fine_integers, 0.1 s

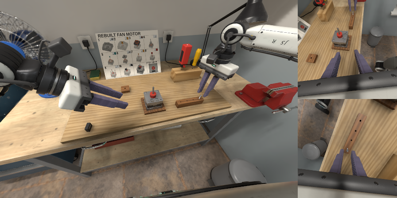R 489 -330 991, 0 0 -100, 93 37 0, 25. L 408 60 1070, 27 -66 -71, -93 -38 0, 47. Base. Camera 150 -10 1331, 69 -9 -72, -12 -99 0
48916,-33030,99063,-17666,-25942,6,2488,40806,6005,106960,21260,-14325,8820,4704,0,0,0

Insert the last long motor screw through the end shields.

48902,-33129,97963,-17671,-25951,2,2488,40802,6004,106961,21259,-14325,8819,4704,-10,0,-3
